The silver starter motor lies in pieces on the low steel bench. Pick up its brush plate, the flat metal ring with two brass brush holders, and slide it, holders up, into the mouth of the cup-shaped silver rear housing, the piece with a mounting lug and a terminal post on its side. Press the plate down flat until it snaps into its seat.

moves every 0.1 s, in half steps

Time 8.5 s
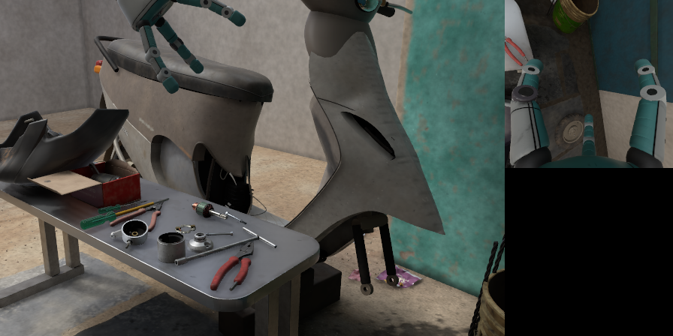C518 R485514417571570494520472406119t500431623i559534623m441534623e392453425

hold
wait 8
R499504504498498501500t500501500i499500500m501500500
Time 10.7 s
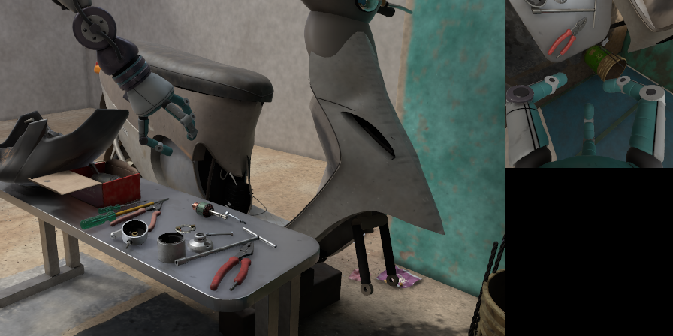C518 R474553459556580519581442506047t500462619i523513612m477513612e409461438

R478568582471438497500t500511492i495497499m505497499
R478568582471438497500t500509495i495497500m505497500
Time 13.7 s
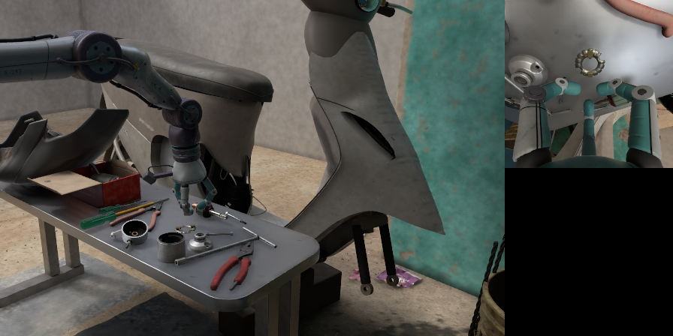C518 R469610513506600506518493598023t500481611i516509611m484509611e431521477

R499538503
R501532502
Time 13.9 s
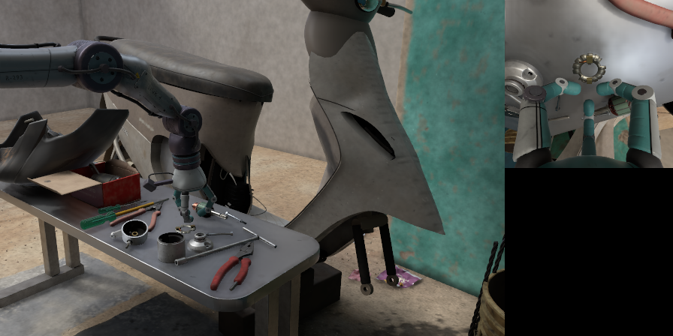C518 R469614513506600506518493598023t500481611i516509611m484509611e431525477

R500524500
R499518498
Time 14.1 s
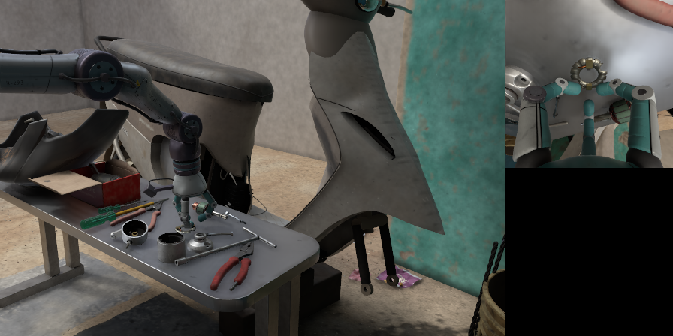C518 R469617513506600506518493598023t500481611i516509611m484509611e431528477

R500514500
hold
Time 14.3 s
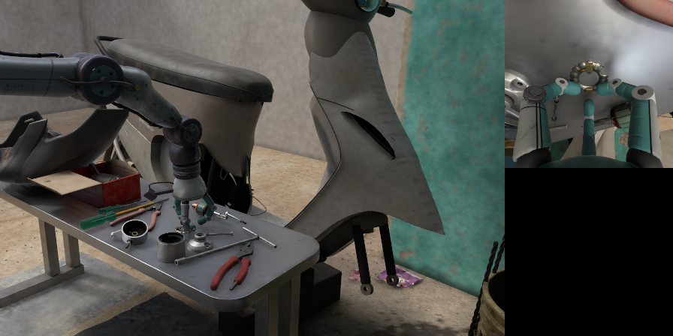C518 R469618513506600506518493598023t500481611i516509611m484509611e431530477

hold
hold
R499500498t500506500i496498501m504498501
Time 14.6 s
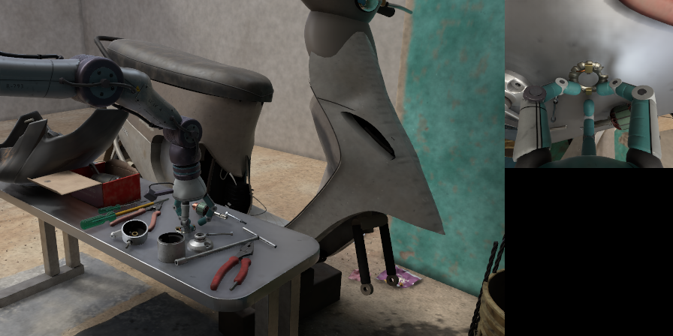C518 R469619513507600506518493598023t500481611i516509611m484509611e431530477

R499502498
Rt500505500i496498500m504498500
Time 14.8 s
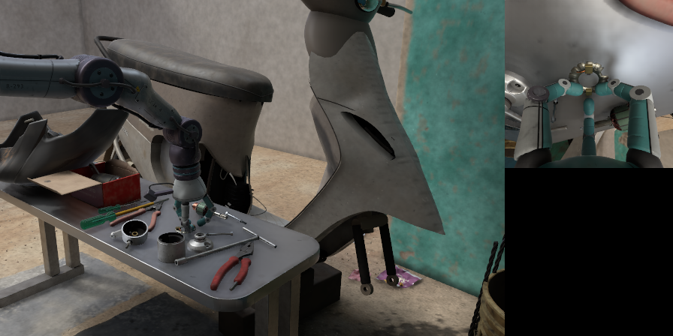C518 R469619513507600506518493598017t500486611i513508612m487508612e431530477

R501502497t500504500i495497500m505497500
Rt500504500i495497500m505497500
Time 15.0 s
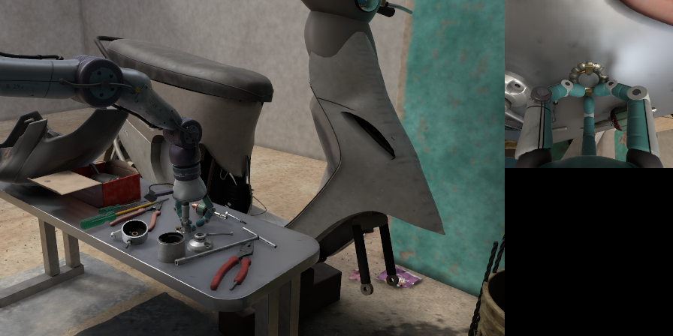C518 R469619513507600506518493598012t500488611i511506611m489506612e431531477

R499504498t500503500i495497499m505497499
Rt500499500i500500499m505497499
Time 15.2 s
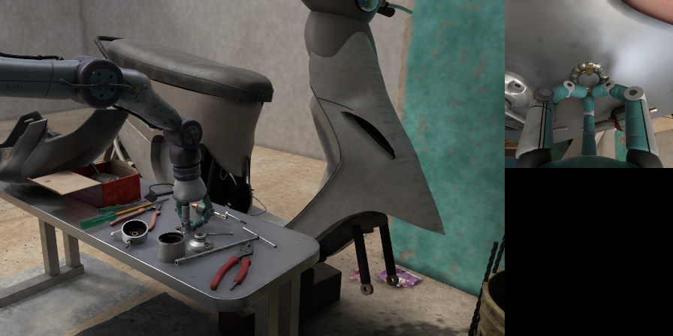C518 R469619513507600506518493598007t500490611i509505612m491505612e431531477

Rt500500499i498499499m502499499
Rt500503498i494497496m505497496
Rt500506497i491495494m508496494
Rt500507496i490494493m509495493
hold
R499500498
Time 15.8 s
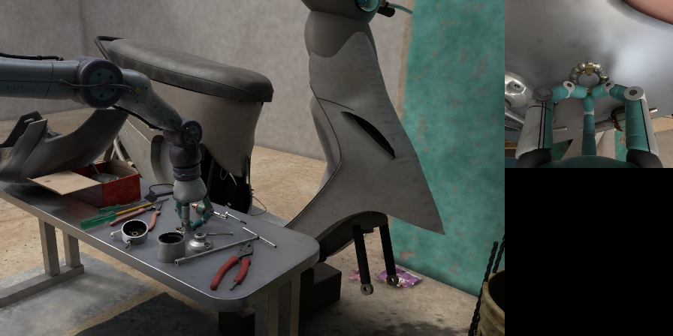C518 R469619513507600506518493598006t500490610i509505611m493504611e431531477

R499490498500502500500
R499476498500506500500
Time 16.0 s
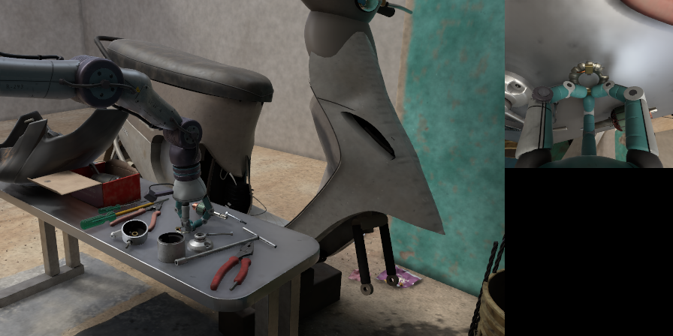C518 R469619513506600506519493598006t500490611i509505611m493504611e431530477

R500456500502510499500
R497442497502514499500
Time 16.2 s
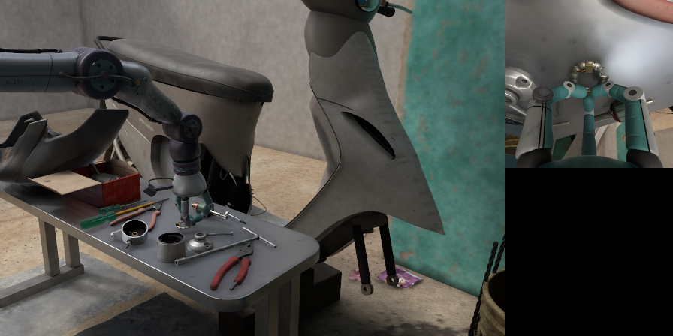C518 R469616513507600506521493597006t500490611i509505611m493504611e431525477

R486436486503526501500
R475440471504542501500
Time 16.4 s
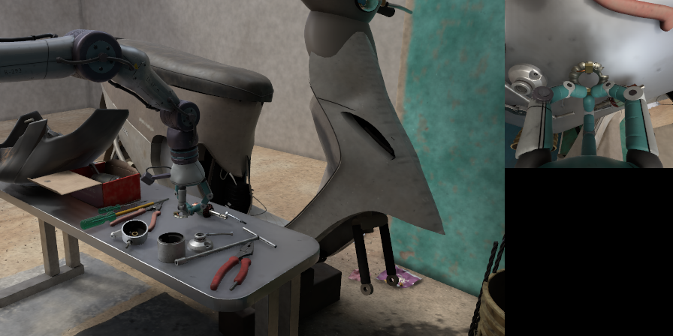C518 R468608512507600507531491595006t500490611i509505611m493504611e430517477

R462462458507554502500
R453484451507560502500
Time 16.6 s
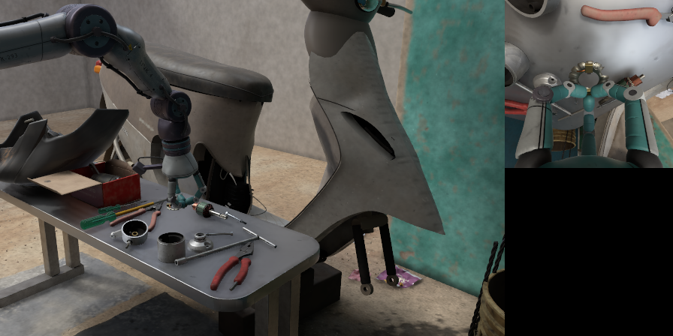C518 R464603508509599508549489587006t500490611i509505611m493504611e429506475

R449496446508562504500
R448500444510562503500i490493492m508495494
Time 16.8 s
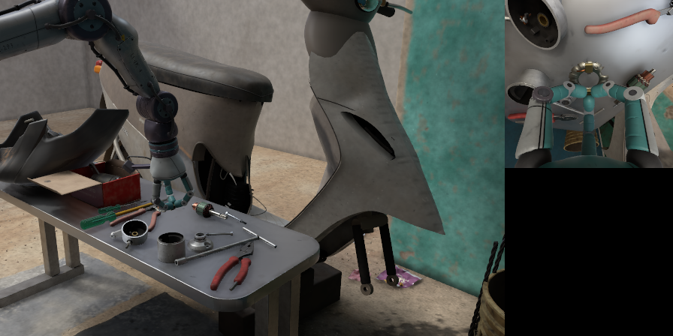C518 R460603504510599509563487576006t500490611i509505611m493504611e428500473

R449500446510560503500i490493492m507495494
R450500450508558504500i490493491
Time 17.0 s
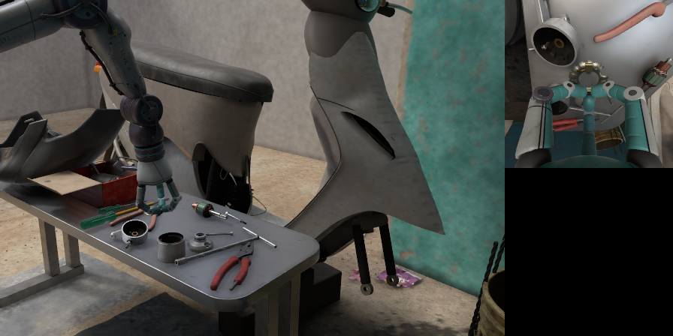C518 R453603497512599510582484555006t500490611i509505612m493504611e427496472

R457502456508550504500i490493491
R466504463506542504500i490493491
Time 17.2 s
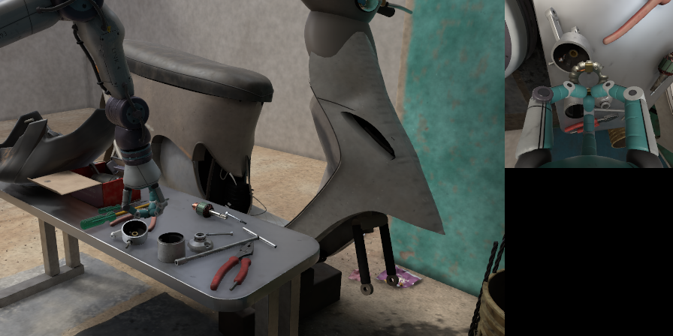C518 R449603492513599511591484537006t500490611i509505612m493504611e426493471

R475508477505528502500i490493491
R483514487503516501500i490493491
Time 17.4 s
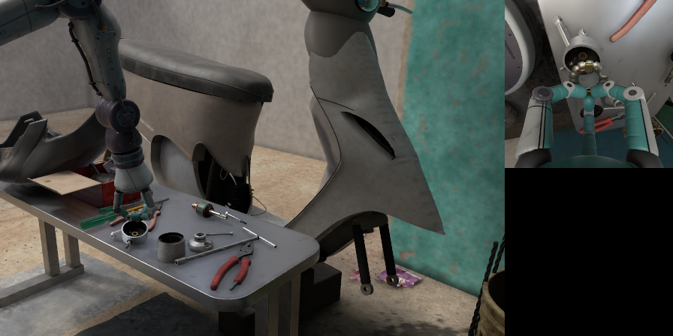C518 R446604489513598512595484526006t500490611i509505612m493504611e426493471

R492516494501508502500i491492491m507495495
R496514499i491492491
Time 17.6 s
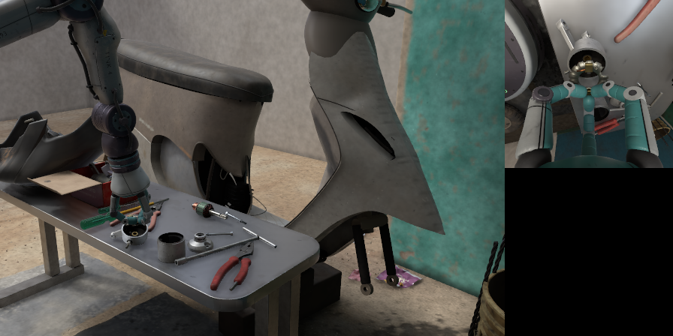C518 R445606488513598512596485522006t500490611i509505612m493504611e426494471

Ri491492491
R500502500i491492491
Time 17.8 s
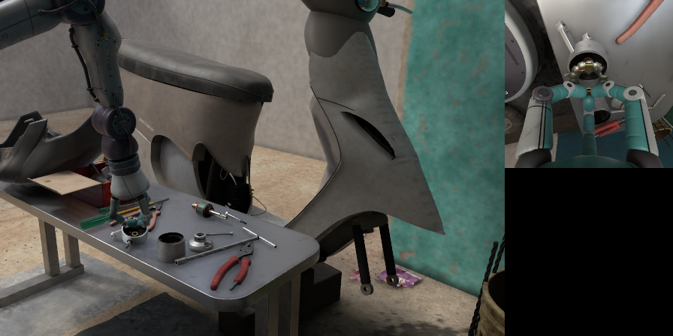C518 R444607489513599512596485522006t500490611i509505612m493504611e426495472

Ri491492491
Ri491492491
Ri491492491
Ri491492491
Ri491492491m507495495
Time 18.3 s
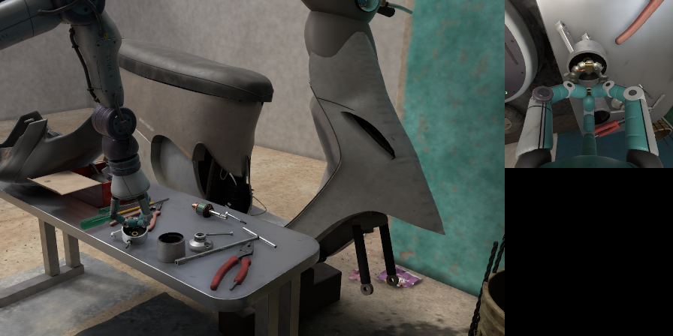C518 R445607489513599511596485522006t500490611i509505612m493504611e426495472

R498502501500498500500i491492491m507496495
R497506503i491492491
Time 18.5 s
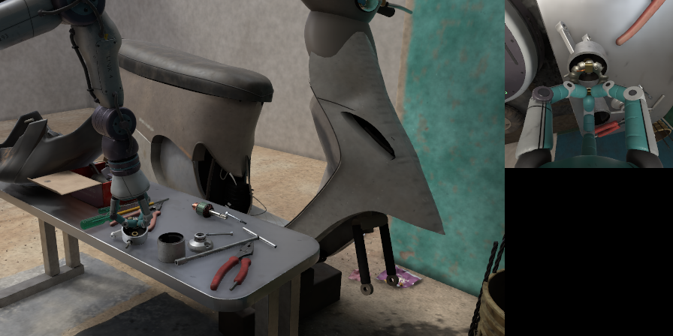C518 R444607489513599511596485523006t500490611i509505612m493504611e426495472

R497510503t500507495i491492491
R499510503i491491491
